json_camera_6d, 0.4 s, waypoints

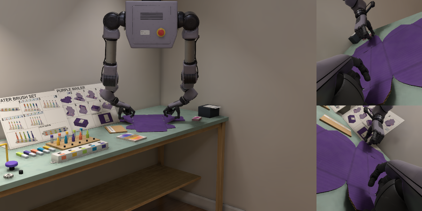R 88 87 2960, -19 96 23, -97 -22 14, 28, tips 14 16 109, 23 74 109, 5 44 74, -11 40 66, -27 37 60. L -213 90 2934, 16 95 27, -92 25 -31, 28, tips 15 -16 108, 23 -74 109, 5 -44 75, -11 -40 66, -27 -38 60. Base. Camera 693, 0 -98 -19
{"right": {"position": [0.088, 0.087, 2.960], "rotation": [-0.184, 0.192, -0.964, -0.965, -0.220, 0.140], "gripper": 0.028, "thumb": [0.014, 0.016, 0.109], "index": [0.023, 0.074, 0.109], "middle": [0.005, 0.044, 0.074], "ring": [-0.011, 0.040, 0.066], "little": [-0.027, 0.037, 0.060]}, "left": {"position": [-0.213, 0.090, 2.934], "rotation": [0.362, 0.192, -0.912, -0.917, 0.246, -0.313], "gripper": 0.028, "thumb": [0.015, -0.016, 0.108], "index": [0.023, -0.074, 0.109], "middle": [0.005, -0.044, 0.075], "ring": [-0.011, -0.040, 0.066], "little": [-0.027, -0.038, 0.060]}, "base": [0.000, 0.000, 0.000]}

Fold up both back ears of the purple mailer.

{"right": {"position": [0.070, 0.066, 2.953], "rotation": [-0.128, 0.194, -0.973, -0.972, -0.220, 0.085], "gripper": 0.011, "thumb": [0.017, 0.023, 0.108], "index": [0.023, 0.075, 0.109], "middle": [0.005, 0.044, 0.074], "ring": [-0.011, 0.041, 0.066], "little": [-0.027, 0.037, 0.060]}, "left": {"position": [-0.195, 0.070, 2.929], "rotation": [0.309, 0.184, -0.933, -0.934, 0.243, -0.261], "gripper": 0.011, "thumb": [0.017, -0.022, 0.107], "index": [0.023, -0.075, 0.109], "middle": [0.005, -0.044, 0.074], "ring": [-0.011, -0.039, 0.066], "little": [-0.027, -0.038, 0.060]}, "base": [0.000, 0.000, 0.000]}
